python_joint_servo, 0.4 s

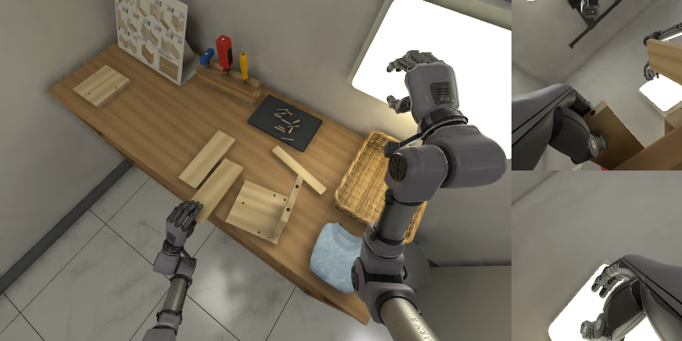R joints 23 9 131 6 -69 0, 581 -294 1170, 74 -4 -67, 67 9 73, 45, tips 15 17 124, 23 77 126, 5 77 125, -14 78 122, -34 78 110. L joints -10 2 60 -24 82 26, 402 183 821, 84 -54 -1, -1 0 -100, 8, tips 16 -35 124, 22 -59 126, 5 -58 126, -12 -57 121, -29 -53 109. Torso joints 438. Base. Head 0 66. Camera 219 0 1528, 41 0 -91, 0 -100 0
right.servo_j([0.398, 0.156, 2.280, 0.107, -1.196, 0.003])
right.gripper.move(0.045)
right.move_thumb(0.015, 0.017, 0.124)
right.move_index(0.023, 0.077, 0.126)
right.move_middle(0.005, 0.077, 0.125)
right.move_ring(-0.014, 0.078, 0.122)
right.move_little(-0.034, 0.078, 0.110)
left.servo_j([-0.173, 0.041, 1.053, -0.419, 1.439, 0.453])
left.gripper.move(0.008)
left.move_thumb(0.016, -0.035, 0.124)
left.move_index(0.022, -0.059, 0.126)
left.move_middle(0.005, -0.058, 0.126)
left.move_ring(-0.012, -0.057, 0.121)
left.move_little(-0.029, -0.053, 0.109)
torso.move(0.438)
base.move(0.000, 0.000, 0.000)
head.move(0.000, 1.150)

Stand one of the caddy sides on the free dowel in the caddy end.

right.servo_j([0.399, 0.156, 2.280, 0.106, -1.195, 0.002])
right.gripper.move(0.046)
right.move_index(0.023, 0.076, 0.126)
right.move_middle(0.005, 0.076, 0.125)
left.servo_j([-0.225, 0.042, 1.201, -0.418, 1.357, 0.490])
left.gripper.move(0.000)
left.move_thumb(0.022, -0.079, 0.098)
left.move_index(0.020, -0.031, 0.111)
left.move_middle(0.005, -0.039, 0.116)
left.move_ring(-0.012, -0.052, 0.119)
left.move_little(-0.029, -0.050, 0.108)
